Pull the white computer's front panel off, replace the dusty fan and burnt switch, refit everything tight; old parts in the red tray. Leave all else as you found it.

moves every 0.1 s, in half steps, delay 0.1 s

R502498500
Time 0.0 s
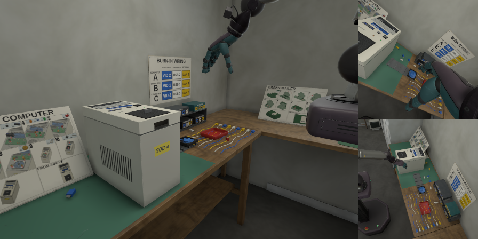C515 R534506446500600500428500569096t515488623i521606624m504606625r487607622l472604602e625413393

hold
Ri501500500r500489501l500498501
Ri502500500m501500500r500458494l502476507
Rm502500500r502436467l506446496
Rm502500500r503448447l507438468
Ri501500500r502476456l504462454
Rl502488462
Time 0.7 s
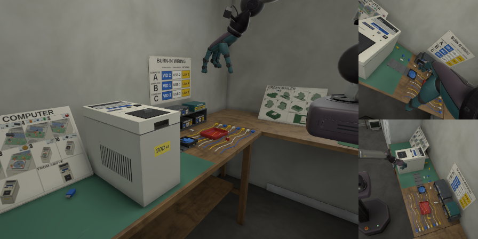C515 R534506446501600500428500569096t515488623i523606624m506606625r490540581l478542587e625413393

Rl500500484
Rr500501495l501500495
R504496501r500500498
R504484501r500500498e500484500
R504468501r500500498l500500499e500468500
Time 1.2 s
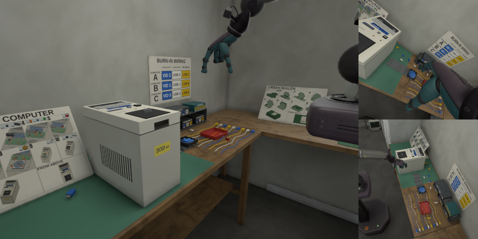C515 R534506446501600500427500569096t515488623i524605624m506606625r490540568l479539560e625413392

R502450500r500500498e500452500
R502436500e504446499
R502432500e505444497
R502434500e504444499
R502440498e502444498
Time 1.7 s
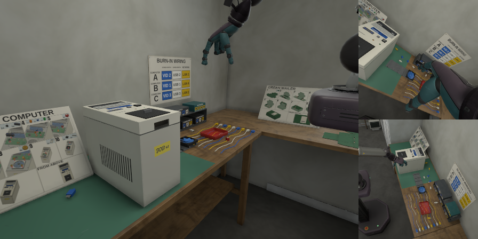C515 R534495446500600500428500569096t515488623i524605624m506606625r490540566l479539559e626403392

R504444501e500444500
R502444500e500444500
R504446501e498444500
R502444500e500444500
R504446501e500444500
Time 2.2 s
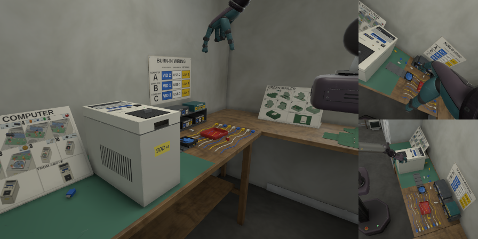C515 R534484446500600500427500569096t515488623i524605624m506606625r490540566l479539559e626392392

R502452500e496444501
R504466501e493452503
hold
hold
R502496500
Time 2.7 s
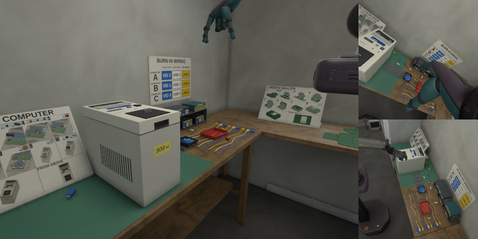C515 R534477446501600500428500569096t515488623i524605624m506606625r490540566l479539559e625384393

hold
hold
B502503501
B509511503
B519522506
B528534508
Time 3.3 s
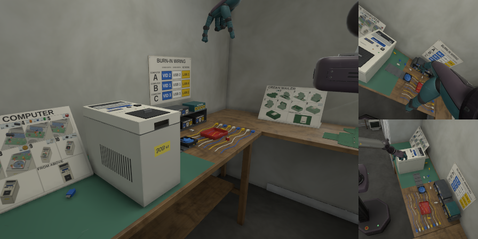C515 R531477446500600500427500568096t515488623i524605624m506606625r490540566l479539559e619384392

B534542510
B537546511
B537546512
B534542511
B528535509
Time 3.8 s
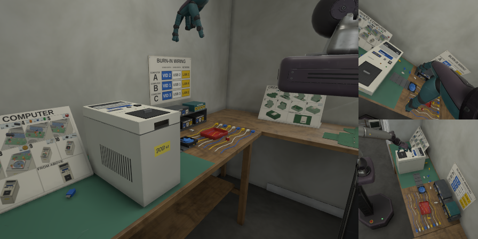C515 R499477437501600500425500566096t515488623i524605624m506606625r490540566l479539559e590384387

B520525506
B511513503
hold
hold
hold
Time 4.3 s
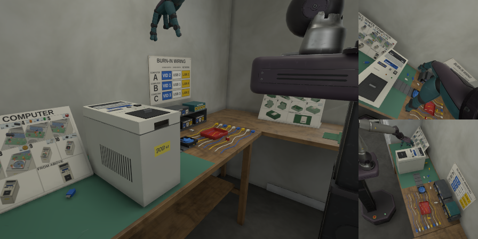C515 R487477434500600500424500565096t515488623i524605624m506606625r490540566l479539559e582384385

hold
hold
hold
hold
R504500501500498500500t500501500i500499500m500499500
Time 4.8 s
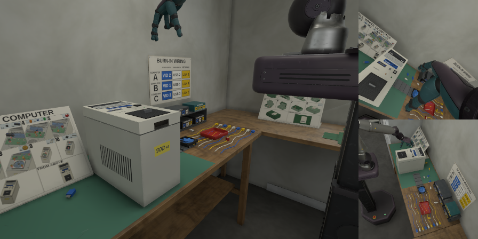C515 R487477434501600500424500564096t515488623i524605624m506606625r490540566l479539559e581384386

R503506494499486496500t500512501i500485501m500488500
R502516488497472491500i500485501
R499528480496450485500t500514501i500487500m500488500
R499538471496430479500t500511500i500489500m500488500
R498548465495412473500t500512500i500488500m500488500
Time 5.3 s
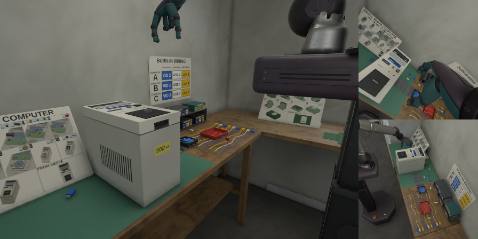C515 R487480432506600499414506551074t515502625i524589625m506593625r490540566l479539559e578384387

R497556457493396468500t500513500i500488500m500488500
R496562451494386466500t500512500i500495500m500488500
R497564447498382465500i500495500m500495500
R499564445504380466500t500502500m500495500
R502564443510380467500t500498500i500499500m500499500
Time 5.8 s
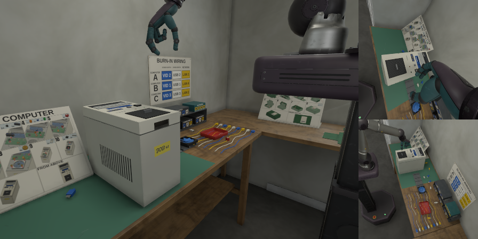C515 R487491423527596509405528483043t515518624i524576625m506577625r490540566l479539559e565386397

R504566442516382468500t501511498i499494499m500492498r500501499l500501499
R506566442521382471500t500502500i500499500m500499500r500501500l500501500
R508566443526382476500t501513498i500493499m500493499r500500499l500500499
R510566443530382481500t499496501i501502501m500502501r500500501l501500501
R512566441533382487500i500502500
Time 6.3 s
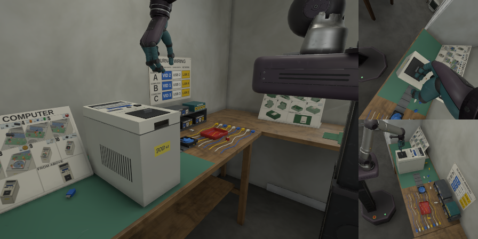C515 R487504413525587543453550428030t516526624i523570625m506571625r490540566l478539559e551391402

R514566444534382492500
R516566446535382500500t500497500
R517568448535382506500r500500499
R517566450535382510500
R516566452534384514500
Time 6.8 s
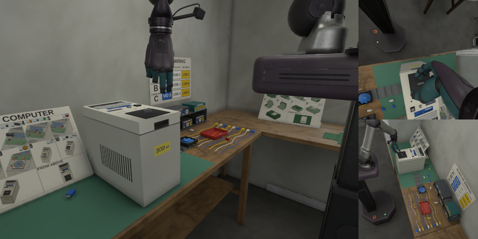C515 R487517404481572567515569430039t515520624i523574625m506574625r490540566l479539560e544393397

R515570458529398511500
R514576466523418510500
R510574477513446506500
R508566487
R507546495
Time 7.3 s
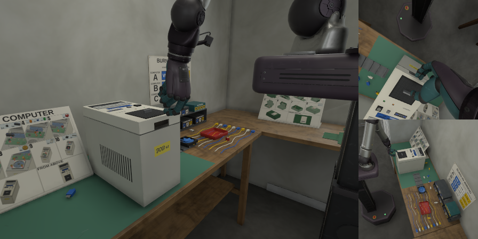C515 R487531397439558554543581461039t515519624i523574625m506574625r490540566l479539560e535397383

R506526499500496500500
hold
hold
hold
hold
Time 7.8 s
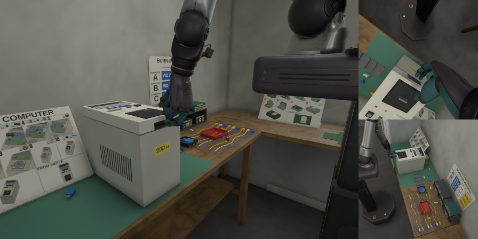C515 R488536396438558552544581463039t515519624i523574625m506574625r490540566l479539560e532399380

hold
hold
R504498501
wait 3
R500502502
R498506502
R495510503
R495510503
R495510503
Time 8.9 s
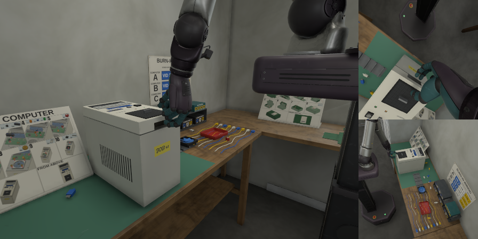C515 R487537396438558552544581463039t515519624i523574625m506574625r490540566l479539560e531400379

R495510503
R496512501
R498512502
R500514502
R502514500
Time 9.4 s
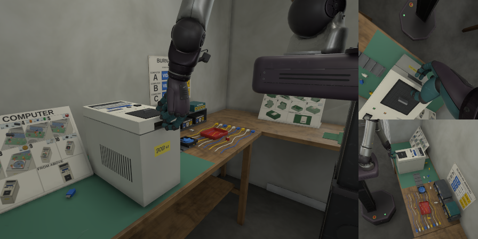C515 R486539397438558552544581463039t515519624i523574625m506574625r490540566l479539560e528402377

R502512500
R502512500
R502512500
R504514501
R504512501
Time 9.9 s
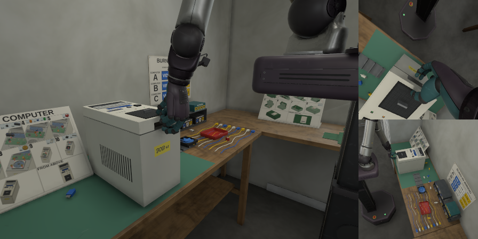C515 R486542397438558552544581463040t515519624i523574625m506574625r490540566l479539560e526404373

R504512501
hold
R502498500t500503500
R502496502t500505500
Rt500506500
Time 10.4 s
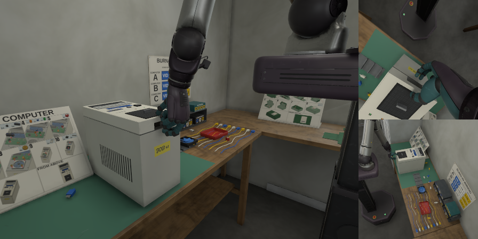C515 R486543397438558553544582463042t515517624i523574625m506574625r490540566l479539560e526405371

Rt500505500
Rt500505500
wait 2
R502496502t501505499
R497488504
R492484509498502498500t500505499
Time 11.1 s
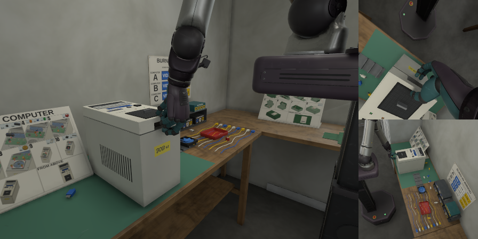C515 R486542397438558553544582463040t515519625i523574625m506574625r490540566l479539560e526404373

R490484512
R485490518t500501500
R483494517500500500500t500497500
R487498514
hold
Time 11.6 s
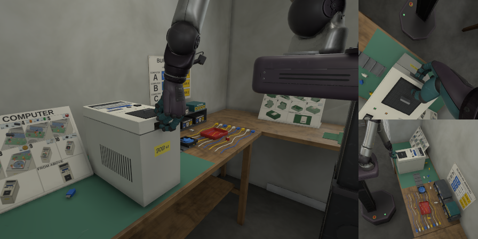C515 R483540399439559553545581462037t515522624i523574625m506574625r490540566l479539560e526403383

hold
Rm500501500
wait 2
R502500500t500504500i500496500m500495500
R502502498
Ri500496500
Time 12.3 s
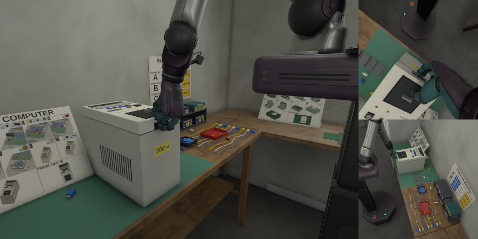C515 R482540400438559553545581462035t515522624i523572625m506572625r490540566l479539560e526403383

Rt500503500i500496500m500495500
Rt500503500i500496500m500495500
Ri500496500m500495500
Rt500503500i500496500m500495500
Rt500503500i500496500m500495500
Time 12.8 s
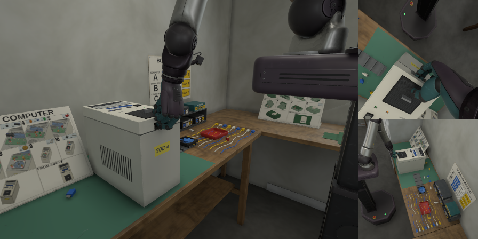C515 R482541400438559553545581462024t515526624i523566625m506564625r490540566l479539560e525404382

Rt500500501i500496500m500495500
R502498500t500498500i500496500m500495500
R502496502i500496500m500500499
R502492502t500504499i500499500m500498499
R502490502t501513497i499496498m500494497r500500498l500500499
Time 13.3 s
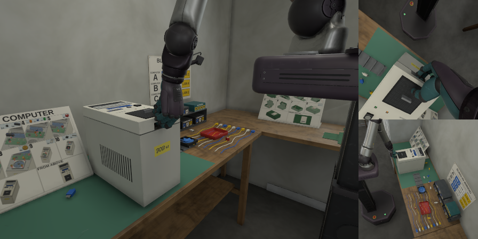C515 R482541400438559553545581462022t515525624i524562626m506562626r490540566l479539560e526404383

R502488500t502521495i499491497m500489496r500500497l500500497
R504488501t502524492i498487495m499485493r500500497
R504488501t502520493i498486495m499484492r500500497l501500497
Ri497484494m499482491r500500497l501501498
R504488499t502516494m499481491r500500497l501501498
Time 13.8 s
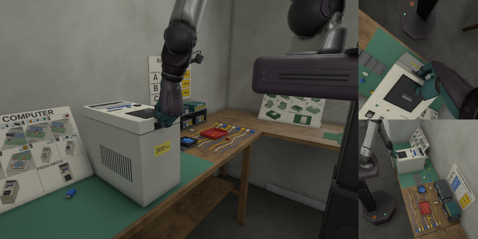C515 R482540400438559553545581462014t516536622i524565626m507564627r490540562l479540556e526403384

Rt501515495r500500497l500500498
Rt502517493i498485495m498483492l500500498
Rt502518493m499485493r500501497l500500498
Ri499489497m499487494l500501498
Rr500501498l500501498
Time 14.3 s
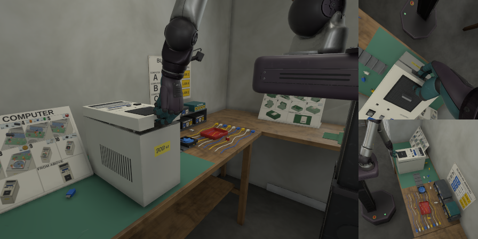C515 R482538400438558553544581462014t515534623i523563625m507562626r490541558l479540553e527402384

Rr500501498
Rt502520493i498488496l500501499
Rr499501499
Rr499502499
Rt502519493
Rr500501500
R506500499
hold
hold
hold
Rt503520492
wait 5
R509504497t501513495i499492497m500491496
R511506494t500503499i500498499m500498499
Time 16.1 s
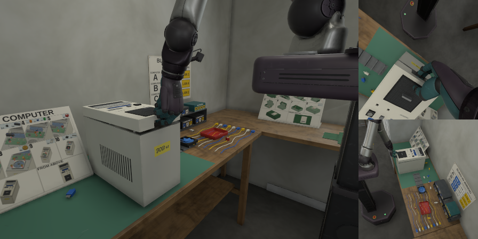C515 R482538400438558553544581462014t515534623i523563625m506562627r490543556l478542551e527402384

R519506487t500499500i500502500m500502500
R525498482t500497500i500504500m500504500
R528474480t500495500i500506500m500509499r500499501l500500501
R521448485496506499500t500479501i500519500m499521498r500498504l501498503
R507436495482532499500t500469502i500528500m499533497r500499503l501497504
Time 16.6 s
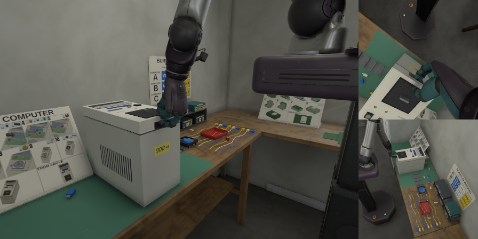C515 R485536397439559553544581462032t515525623i524572626m506573626r490542557l478541552e531400383

R495438503466564498500t500473501i500525500m500525499r500499506l500499504
R487452506448594495500t500484500i500513499m500512499l500499502
R481466507438610495500m500501500r500500504l500500502
R478476508432620494500r500500502
R478482512432622494500r500500502l501500502
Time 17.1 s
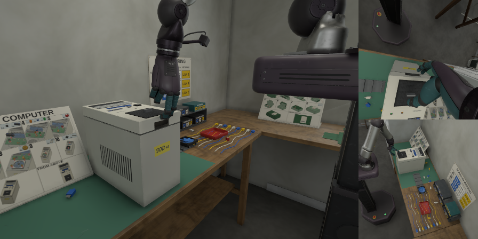C515 R484528398473578557512562422083t515498624i524596625m506596625r490541564l478539557e539397405

R479484515432624496500
R483484517433626499500r500500502l500500502
R484488520438628507500r500499501l500500502
R486492520446630517500r500499501
R489500518463632528500
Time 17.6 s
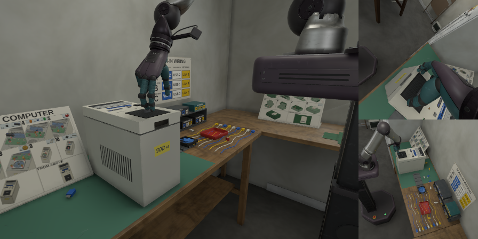C515 R482526400509597523439524424083t515498624i524596625m506596625r490540566l478539559e545400422

R491506517475632536500
R493510515487634542500
R495512515494634544500e471508489
R495512515498634544500
R499514516499632542500
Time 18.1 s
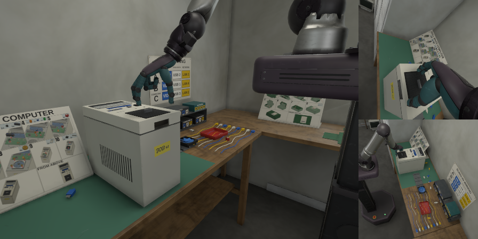C515 R478528402495600507400495502083t515498624i524596625m506596625r490540566l478539560e545400422

R502518514501622539500
R502524511502606533500
R503532505504572523500
R504540501504540513500
R504532499
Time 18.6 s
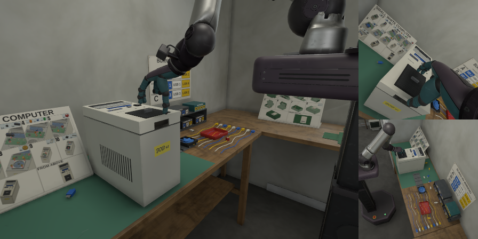C515 R477533404482597515425477561083t515498624i524596625m506596625r490540566l478539560e526412419

hold
hold
hold
hold
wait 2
R502498500
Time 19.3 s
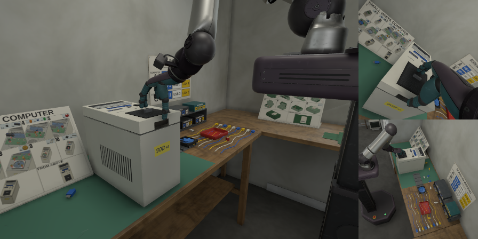C515 R477536404482597516426476563083t515498624i524596625m506596625r490540566l478539560e523415419

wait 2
R500500502
R500504502500500502500
R500508502
R502510500
R504510501
R504510501
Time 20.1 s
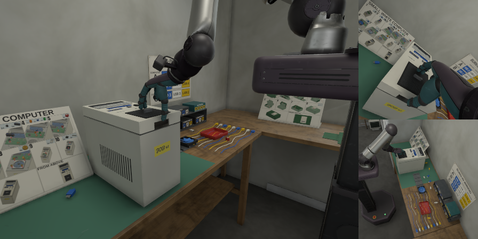C515 R477537404481597516426475563083t515498624i524596625m506596625r490540566l478539560e522416419

R504512501
R502512500
R502512498
R502512498
R502498500m501500501
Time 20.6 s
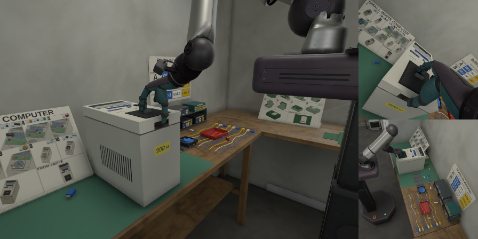C515 R477539404481597517426474563084t515498624i524596625m506596624r490540566l478539560e520418419

hold
Rm501499502
Rm501499501
hold
hold
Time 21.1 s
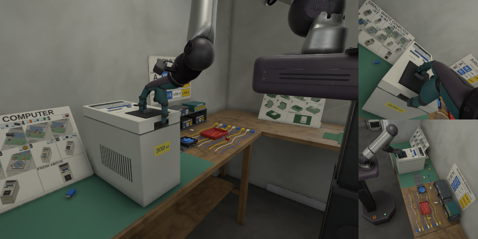C515 R477539404481597517426474563084t515498624i524596625m506596625r490540566l478539560e520418419

R504496499t500505500i500494500m501495500
R507492497496500497500m500495500
Rt500499500i500494500
Rt500498500i500494500m500495500
R504498501500498500500i500494500m500495500
Ri500494500m500495500
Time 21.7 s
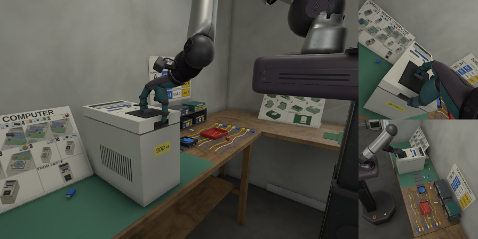C515 R477538404482597515426476563076t515498624i524587625m506590625r490540566l478539560e522416419

R504502501500500500500i500494500m500495500
R504504501i500495500m500495500
Ri500495500m500495500
R504504499500498500500i500495500m500495500
Ri500495500m500495500
R504502499498500500500i500495500m500495500
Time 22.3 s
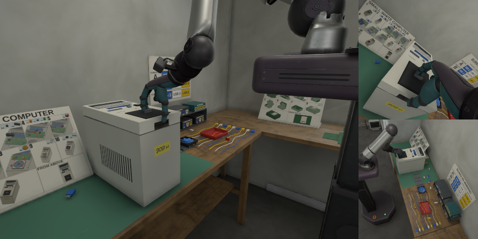C515 R477538404481597516426475563071t515498624i524581625m507586626r490540566l478539560e521417419

Rm500495500
Ri500499500m500495500
R507504497498500498500i500501500m500495500
Ri500501500
hold
R504504499t500505501i500497500m499497499
Rt501521501i499490499m499490498r500501498l501500498
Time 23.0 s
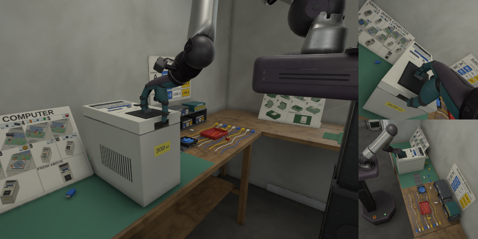C515 R477538404481597516426475563072t515498624i524582625m507586626r490540566l478539560e521417419

Rt502538498i498482497m499481496r500500497
Rt503549492i498474495m500478495r500500497l501500497
Rr500500497l501500497
Rt503547491i498473494m500479495r500500497
Rt503547491r500500497l500500498
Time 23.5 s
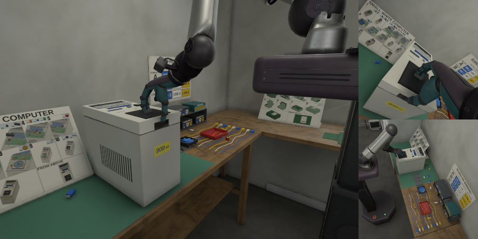C515 R477538404481597516426476563063t515503625i524581625m507582624r490540562l479539556e521416419

Rr500500497l500500498
Rl500500498
Rr500501497l500501498
Rm499480495l500501498
hold
Rr499501499l500501499
Rl500501499
Rr500501499
Rr500501499
Rr500501499
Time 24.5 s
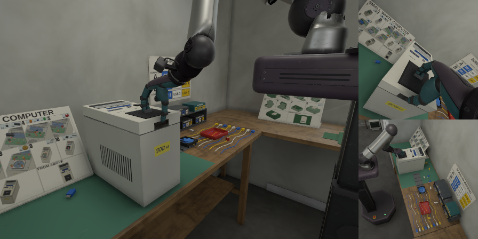C515 R477538404481597515426476563063t515503625i524581625m506582624r490543556l478541551e521416419

Rr500501499
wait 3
R502502500500498500500
R502498500502498502500
R502496500
R502494500502500502500
R502492500502500502500m499480496
R502488500
